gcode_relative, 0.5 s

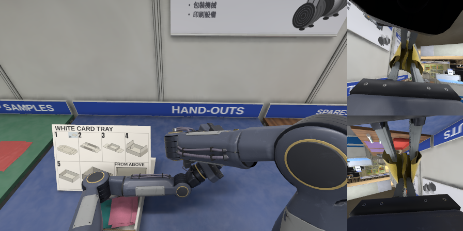R 456 -212 1123, 36 -91 -19, 93 37 1, 8. L 454 -204 1052, 31 -78 54, -93 -37 0, 30. Base. Camera 60 0 1511, 80 0 -61, 0 -100 0

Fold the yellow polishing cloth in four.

T1 G91 G1 X2.5 Y-6.9 Z-0.1 A8.6 B3.4 C0.3 S5.3
T2 G91 G1 X-6.3 Y13.7 Z-13.7 A4.6 B2.0 C0.1 S33.3
